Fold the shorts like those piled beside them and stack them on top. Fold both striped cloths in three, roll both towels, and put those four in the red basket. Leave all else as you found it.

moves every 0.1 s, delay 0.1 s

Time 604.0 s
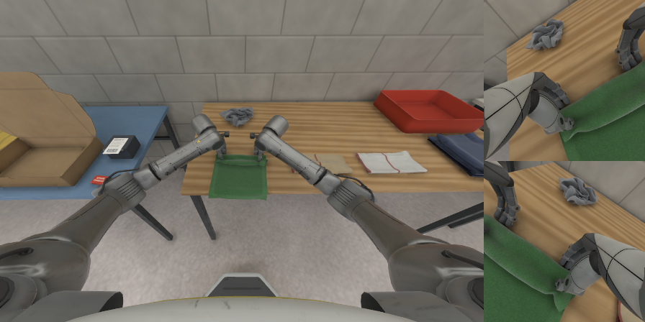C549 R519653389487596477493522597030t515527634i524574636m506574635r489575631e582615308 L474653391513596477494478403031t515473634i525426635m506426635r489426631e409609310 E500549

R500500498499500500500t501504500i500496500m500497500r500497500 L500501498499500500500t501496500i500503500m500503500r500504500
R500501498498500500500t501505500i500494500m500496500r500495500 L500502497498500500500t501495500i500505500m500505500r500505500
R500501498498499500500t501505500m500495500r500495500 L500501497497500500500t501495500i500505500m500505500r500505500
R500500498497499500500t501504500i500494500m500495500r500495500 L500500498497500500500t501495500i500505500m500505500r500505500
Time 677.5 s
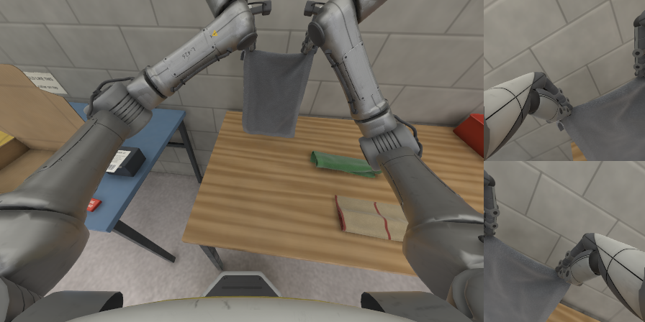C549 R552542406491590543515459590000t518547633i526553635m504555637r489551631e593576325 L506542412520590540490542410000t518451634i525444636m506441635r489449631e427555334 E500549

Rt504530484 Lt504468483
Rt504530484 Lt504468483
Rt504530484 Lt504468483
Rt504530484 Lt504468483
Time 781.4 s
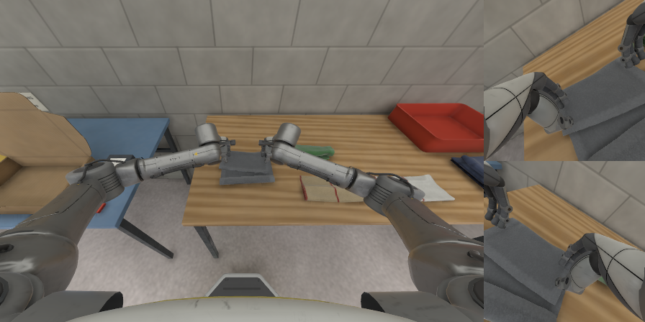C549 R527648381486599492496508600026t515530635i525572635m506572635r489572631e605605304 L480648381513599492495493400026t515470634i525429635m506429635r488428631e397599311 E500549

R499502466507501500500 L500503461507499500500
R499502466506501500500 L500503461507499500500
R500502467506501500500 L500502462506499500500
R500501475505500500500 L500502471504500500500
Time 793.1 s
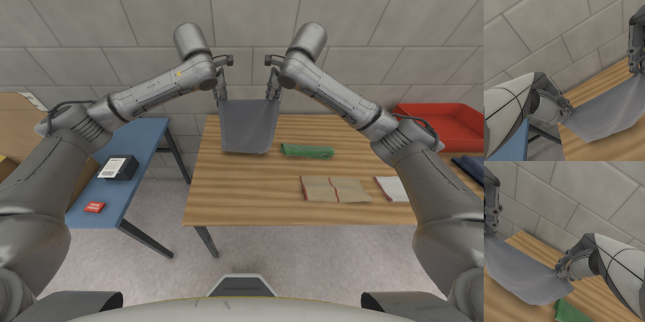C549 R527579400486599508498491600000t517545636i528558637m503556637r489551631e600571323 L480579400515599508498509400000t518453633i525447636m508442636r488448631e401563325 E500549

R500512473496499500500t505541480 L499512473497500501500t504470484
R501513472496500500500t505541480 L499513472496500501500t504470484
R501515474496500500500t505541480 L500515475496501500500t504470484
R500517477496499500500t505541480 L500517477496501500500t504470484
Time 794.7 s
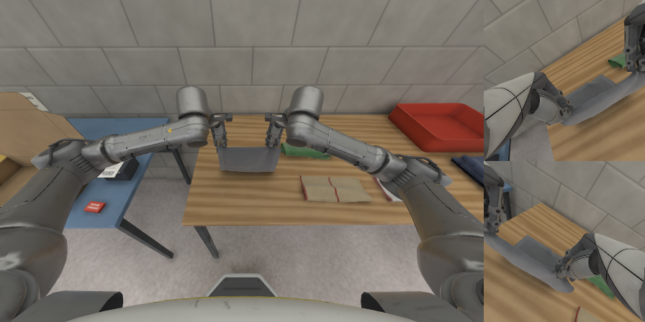C549 R527610364486598489495510599000t517545636i528558637m503556637r489551631e611591309 L480610364514598489495490401000t518452633i525447636m508442636r488448631e390582315 E500549

R500524477496499499500t505541480 L500524477495501501500t504470484
R500523477496499499500t505541480 L500524477495501500500t503470484
R500522478495499500500t505541480 L499522478496500500500t503470484
R500520480496499500500t505541480 L499520480497501500500t503470484
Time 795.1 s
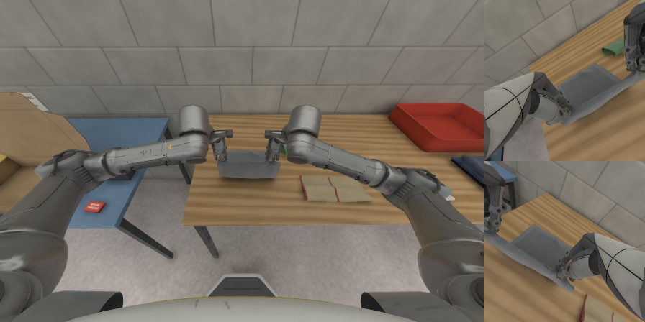C549 R527620354487598484495516599000t517545636i528558637m503556637r489551631e612597304 L480620354513598483494484402000t518452633i525447636m508442636r488448631e389588311 E500549

R500519481496499500500t505541480e504507491 L500520481496501500500t503470484
R500519482496500500500t505541480 L500519482496501501500t503470484
R500519482496500500500t505541480 L500519482496500501500t503470484
R500519482496499500500t505541480 L500519482496500500500t503470484
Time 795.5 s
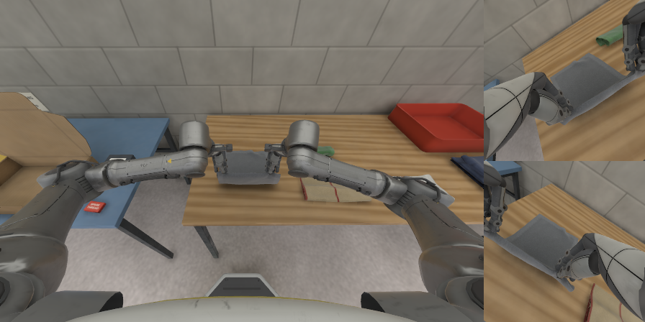C549 R527628347487597478494521598000t517545636i528558637m503556637r489551631e614601300 L480629347513597478493479403000t518452633i525447636m508442636r488448631e388594308 E500549

R500519482496499500500t505541480 L499519482496500500500t503470484
R500519482497499500500t505541480 L499519482497501500500t503470484
R500518483497499499500t505541480 L499518483497501500500t503470484
R500517484497499499500t505541480 L500517484497501500500t503470484
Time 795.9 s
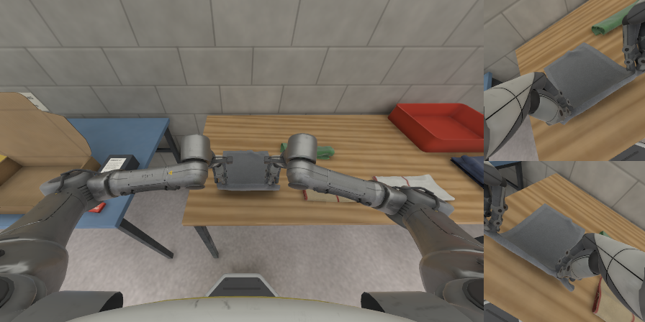C549 R527637339487595473493526596000t518545636i528558637m503556637r489551631e615606295 L480637339513595473493474404000t518452633i525446636m508442636r488448631e387599304 E500549

R500516486496500500500t505541480 L500517485496501501500t503470484e499506495
R500516486496500500500t505541480 L500517486496500501500t503470484e499505495
R501516486497499500500t505541480 L499516486497500500500t503470484
R500515486497499500500t505541480 L499516486497501500500t503470484
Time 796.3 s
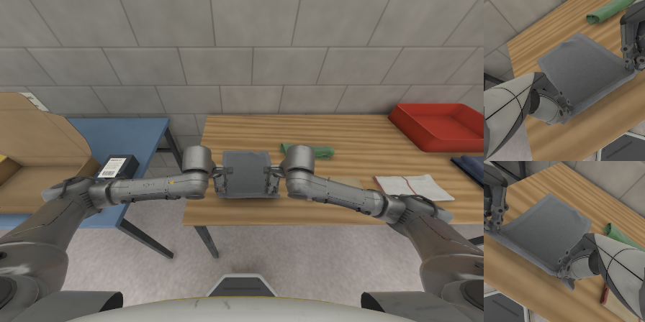C549 R527644333488594468493531595000t518545636i528558637m503556637r489551631e615609291 L480644333512594468492469405000t518452633i525446636m508442636r488448631e387602301 E500549

R500511490t505541480 L500510490t503470484
Rt505541480 Lt503470484
Rt505541480 Lt503470484
Rt505541480 Lt503470484
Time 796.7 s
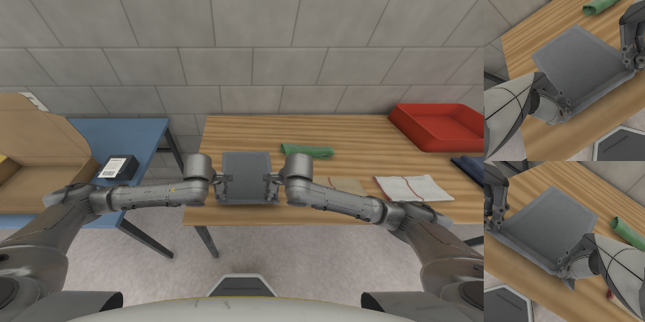C549 R527649330488593465492534594000t518545636i528558637m503556637r489551631e616612289 L480649329512593466491466406000t518452633i525446636m508442636r488448631e386605299 E500549

Rt505541480 Lt503470484
Rt505541480 L499499500t503470484
R501500504496499499500t505541480 L499501504496500500500t503470484
R501502509491499499500t505541480 L500503509491501501500t503470484
R500503513488498500500t505541480 L500504512488502501500t503470484
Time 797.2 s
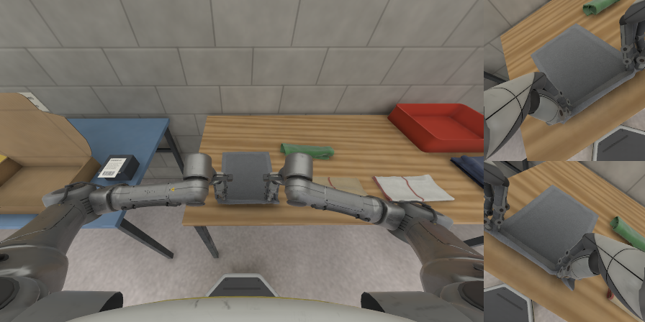C549 R527649330488592464492536593000t518545636i528558637m503556637r489551631e615611290 L480649330512592464491465407000t518452633i525446636m508442636r488448631e386605299 E500549

R500504513488498500500t505541480 L500503513488502501500t503470484
R500503511490498500500t505541480 L499503511489501500500t503470484
R500503509491499499500t505541480 L499503510491501500500t503470484
R501503509492499499500t505541480 L499503509492501500500t503470484
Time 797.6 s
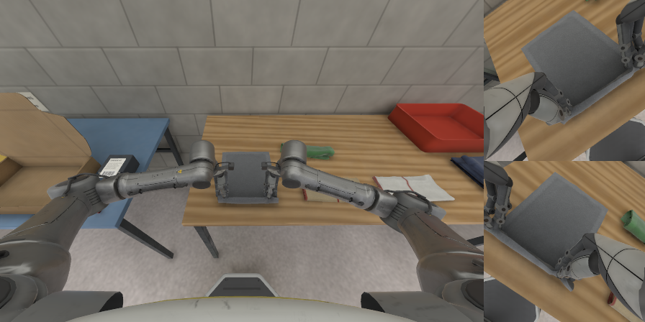C549 R527651334490585449490550586000t518545636i528558637m503556637r489551631e612609295 L480651334510585449490449414000t518452633i525446636m508442637r488448631e389602303 E500549

R501503510492499500500t505541480 L500503509493501501500t503470484
R500503510492499500500t505541480 L500504509493501501500t503470484
R500503509493499500500t505541480 L500504509492501501500t503470484
R500504508493499500500t505541480 L499504509492501500500t503470484
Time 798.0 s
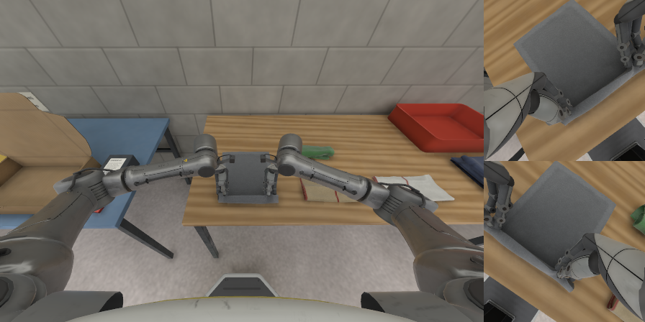C549 R527652337491578439489560579000t518546636i528558637m503556637r489551631e609607299 L480652337509579439489440421000t518452633i525446636m508442637r488448631e392600307 E500549

R501505508494499500500t505541480 L499505508494501500500t503470484
R500506508494499500500t505541480 L499506508494501500500t503470484
R500507507494499500500t505540480 L500507507494501501500t503470484
R501507507494498500500t505540480 L500507507494501501500t503470484
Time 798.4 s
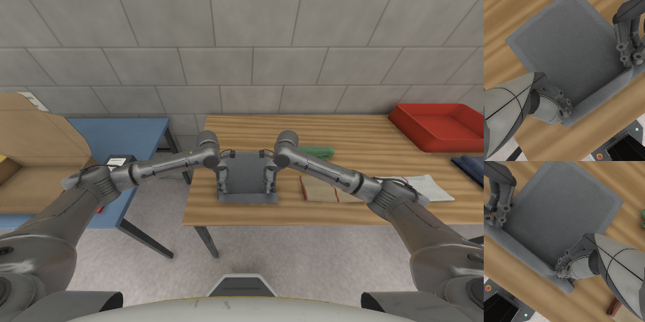C549 R527654340492572431488568573000t518546636i528558637m503556637r489551631e606607302 L480655340508572431488432428000t518452633i525446636m508442637r488448631e396600310 E500549

R501506507494499499500t505540480 L500506507494501500500t503470484
R500503505496499499500t505540480 L499504505t503470484
Rt505540480 Lt503470484
Rt505540480 Lt503470484
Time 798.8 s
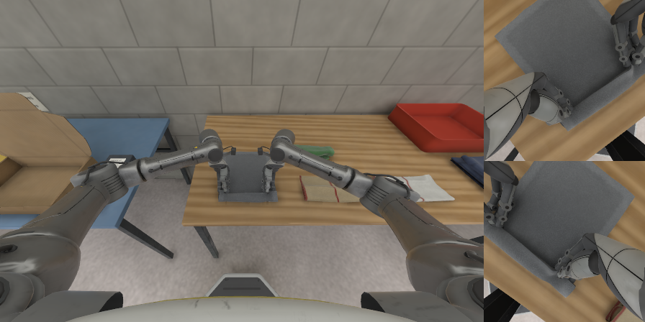C549 R527657343493566425488574567000t518546636i528558637m503556637r489551631e602606305 L480657343507566425487426433000t518452633i525446636m508442637r488448631e400600311 E500549

Rt505540480 L499499499t503470484
Rt505540481i492478490 Lt503470484
R501498499t503530487i493484493m502491495r500505501 L499498499t502479490i496512494m498508495r500496501
R501497499502500501500t500506495i496499497m503504498r500510501 L499497498501500500500t499500498i500497499m498496498r500492500
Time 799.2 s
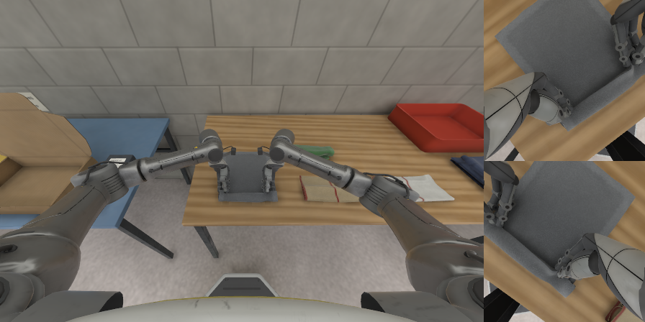C549 R527657343494566426488574567000t518546636i528558637m503556636r489551631e602606305 L480657343507567426487427433000t518452633i525446636m508442637r488448631e400600312 E500549

R501496498t497485499i499510499m503513499r500519500 L499496498502500501500t497516501i501487500m499488499r500479502
R501496498502501500500t497484498i500514499m502515499r500514500 L499496498502500501500t497520502i501485501m500487499r500483501
R500496498502501500500t497481499i500512499m501514500r500509499 L500496498502500500500t497516502i500487500m500486500r500489500
R499497498502500500500t499492500i500505499m501511500r500505500 L500497498502500500500i499493500m500489501r500496499
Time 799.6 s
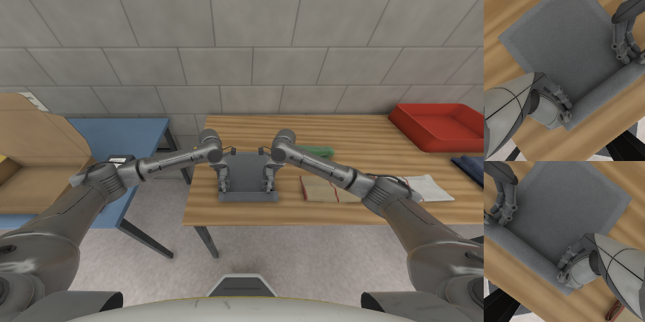C549 R527656343493568427488572568014t516537634i525568636m506565635r489567631e603606305 L480656343507568427488428432013t516464634i526435636m506435634r488431633e399599312 E500549

R499497498502500500500t500498501i500499500m501509501 L499498498502500500500t500501500m500491501r500497499
R499497498502500500500m501507501 L499498498502500500500m500492502r500499499
R500498500503500500500 L500498500503499499500
R500498503505501500500m500504502 L500498503505499499500
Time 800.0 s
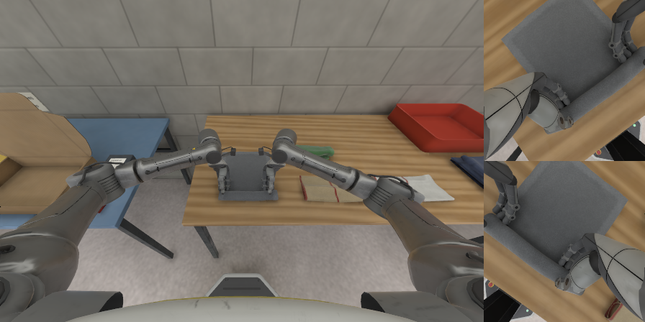C549 R527655342493570429488570571028t515529634i525572636m507574634r489572631e604606304 L480655342507570429488430429026t515470634i525428636m506428634r488427631e397599311 E500549

R500498505506501500500m499502502 L500498505505499500500
R500498505506501501500 L500498505506499500500m500498501
R500494502510501501500m499499501 L500494502510499499500m500500501
R500489498514502500500m500498500 L500490498514498499500
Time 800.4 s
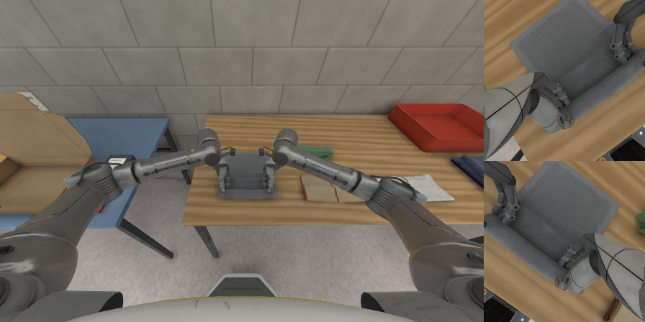C549 R527655344492575435489564576028t515529635i525572636m507576636r489572631e605606303 L480655344508575435489436424028t515470634i525428636m506424636r488428631e396599310 E500549

R500486495516502500500m500496499 L499486495517498499500m500504500
R500486494517502501500m500496499 L500486494517498499500m500504499
R500490491516502501500 L500490491516498500500
R500495487515503501500 L500495487515497500500e490507488
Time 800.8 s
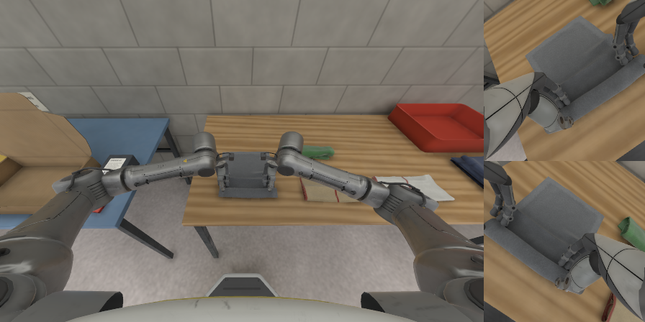C549 R527650344490588453490546588027t515529635i525571636m506573636r489572631e611607298 L480651344511588453490454412027t515470634i525428636m506427636r488428631e391600306 E500549

R500498484515503500500 L500498483515498499500m500501500
R500499482516502500500 L499498482515498499500
R499499482516502500500e509512479 L499498482516498499500
R500499482515502501500 L500499483516498499500
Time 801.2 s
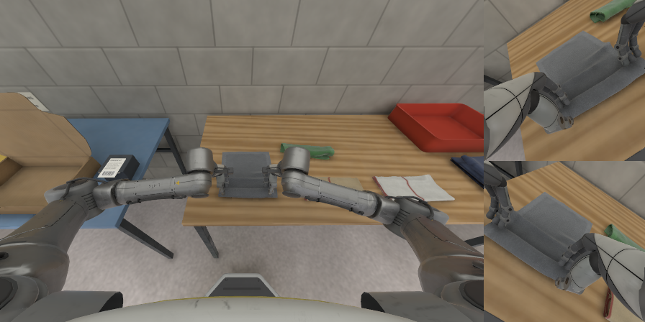C549 R527649340488596474494525597026t515529635i525571636m506572636r489572631e615611290 L480649339513596474493475404026t515470634i525428636m506428635r488427631e387604300 E500549

R500499483515502501500 L500500483515498500500
R500500484514502500500 L500500484514498500500
R499500489510501500500 L501500489509498500500
L500500495504499500500
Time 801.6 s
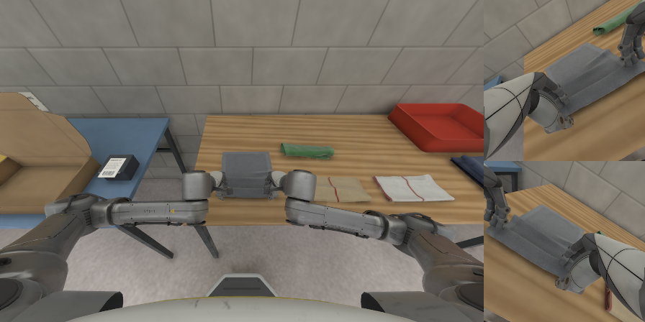C549 R527649334486599496496503600026t515529635i525571636m506572636r489572631e617617281 L480649334514599496496497400026t515470634i525428636m506428635r488427631e385611293 E500549

hold
hold
hold
hold
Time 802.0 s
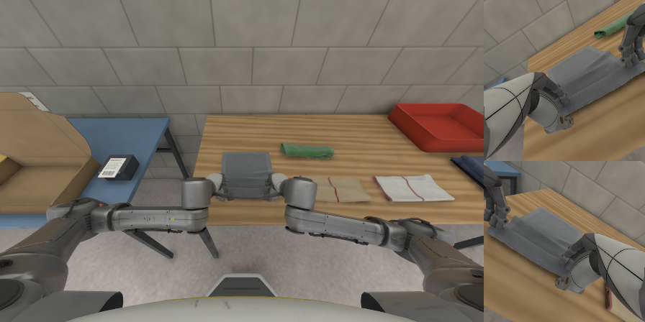C549 R527649333486599500497500600026t515529635i525571636m506572636r489572631e617618279 L480649333514599500497500400026t515470634i525428636m506428635r488427631e386613291 E500549

R500503501506501500500 L501503501506499500500
R499507503512502500500 L502508504512499499500e501509491
R499510503515502501500 L502510505515498499500e501512487
R499510503515502501500 L500510505515498499500e501512486
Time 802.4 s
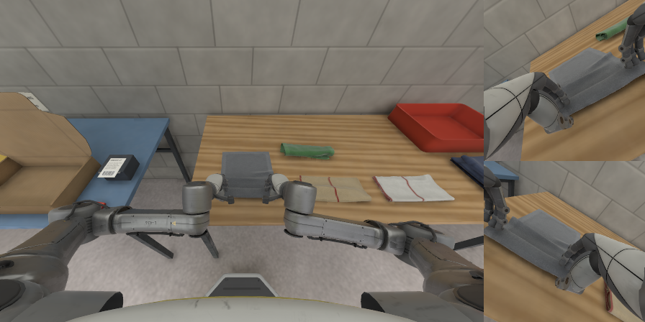C549 R527650334486599508498492600026t515529635i525571636m506572636r489572631e616620276 L480650334514599508498508400026t515470634i525428636m506428635r488427631e386614289 E500549

R499510501510501500500 L500510502510499500500e501509489
R499510500504501500500 L500510500e500505494
R500510500 L500510499e500503496
R500510499 L500510499e500503497
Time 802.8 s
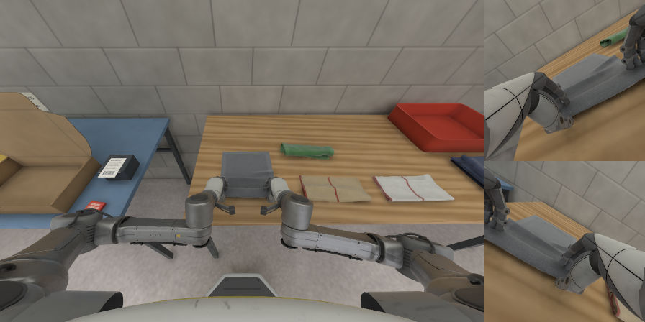C549 R526654336486597522500478598026t515529635i525571636m506572636r489572631e616624271 L481654337514597522499522402026t515470634i525428636m506428635r488427631e386618285 E500549

R500507499 L500507499
R500504499 L500504499
R500504499 L500503499
R500504499 L500503500
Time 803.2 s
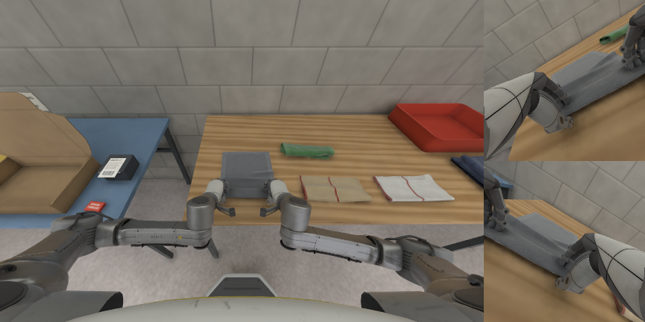C549 R526657336486597522500478598026t515529635i525571636m506572636r489572631e616625269 L481658337514597521499522402026t515470634i525428636m506428635r488427631e386619284 E500549

L500502500m500499500
hold
L500501499r500500501
Ri500501500
Rt501503500i500497500m500498500r500498500 Lt500499500i500503499m500501500
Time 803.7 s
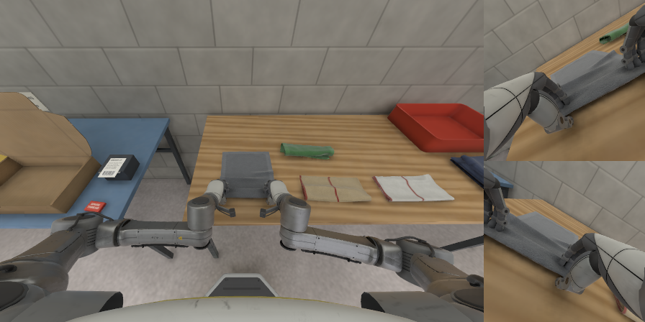C549 R526658336486597522500478597026t515529635i525572636m506572635r489572631e616625269 L481659337514597522499522402026t515470634i525428636m506428635r488428631e387619284 E500549

R500500500501500500500t501506500i500494500m500495500r500495500 L500500500501500500500t501495500i500506500m500504500r500504500
R500500501t501506500m500495500 L500500501r500506500
R500500501502500500500t501506500i500493500m500495500r500495500 L500501501501499500500t501496500i500505500m500504500r500506500
R500500500502500500500t501505500i500493500m500494500r500495500 L500501500502499499500t501496500i500507499m500504500r500506500
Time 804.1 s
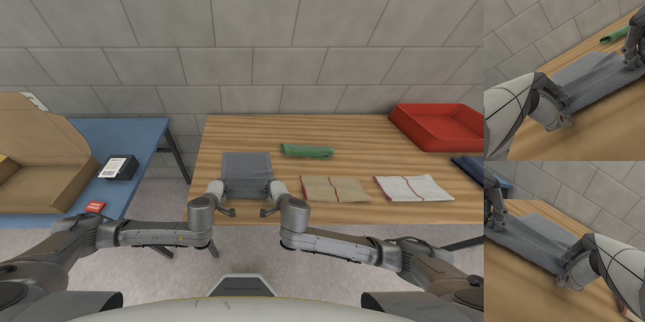C549 R526658337486596523500476597016t516535635i525567636m506568636r489568631e616625269 L481658337514596523499523403018t516466634i525433636m506431635r488432632e387620284 E500549

R500501500503500500500t501505500i500493500r500495500 L500500500m500504500r500506500
R500500500503501500500t501506499i500492499m500494499r500494500 L499500500502500500500t501496500i500506500m500504501r500506499
R500500501502501501500t501506499i499492499m500493499r500494500 L499501501502500500500t501496500i500505500m500504500r500507499
R500501501502500501500t501506500i499492499r500494500 L500501500502500500500t501495500i500505500m500505500r500506499
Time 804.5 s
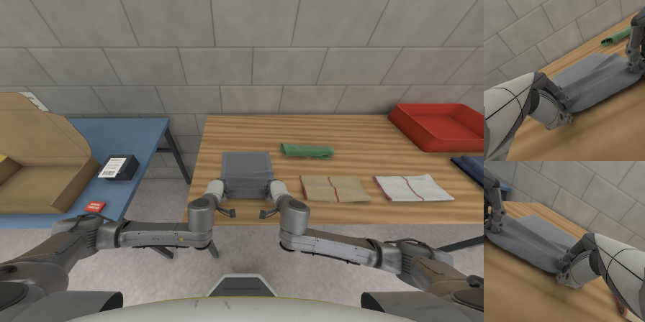C549 R526658338486595527501472596005t517539635i525559636m507563636r489562632e615626268 L481658338514595526500526404010t516463634i525439636m506435636r488438632e387620283 E500549

R500501500t501505500i500494499m500494500r500494499 L500501501502500500500t501495500i500506500m500506500r500505500
Rt500501499i500494498m500494499r500494499 Lt501494500i499506500r500505500
Rm500493499r500494499 L499501500501499500500t501493499i499507498m500507499r500505500
Rt502511497i498496499m500496498r500494500 Lt501496499i499504499m500503499r500505500
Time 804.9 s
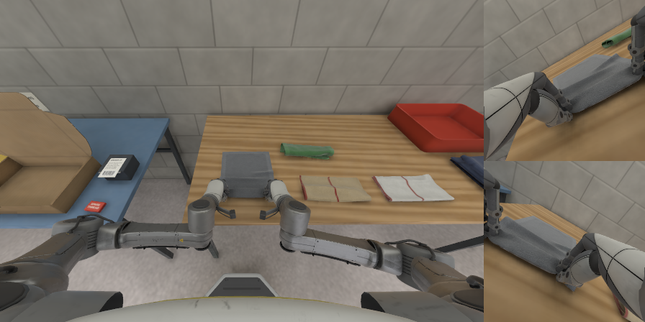C549 R526658338485595529501471596002t516538636i526553635m507559637r489556632e616626267 L481658339515595529500529404004t517461635i525444636m507438637r488444632e387621283 E500549

Rt503526492i496490496m499494496 Lt502483494i498509497m499507497
Rt505538484i495483492m499491494 Lt504470487i497513494m499511495
Rt505539481i495479490m499490494 Lt505462481i495519490m499514493
Rt505536481 Lt504465483
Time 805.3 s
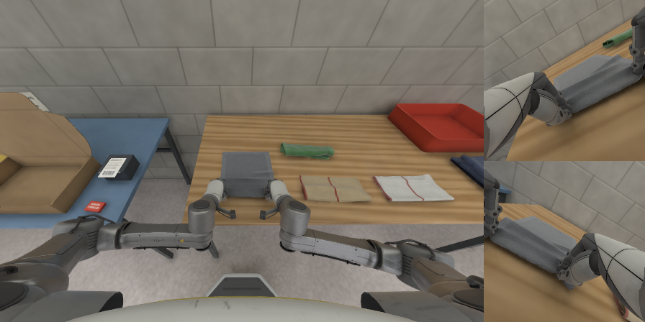C549 R526658338485595529501471596000t518545634i524557636m506555634r489553632e616626267 L481658339514595529501530404000t517456634i521448635m506441636r488447632e387621282 E500549

Rt504533483i495476489 Lt504467483m500509495
Rt503528484m500494497 Lt504469484
Rt503528484 Lt504470484m500502499
Rt503528484 Lt504470484
Rt503528485 Lt504470484
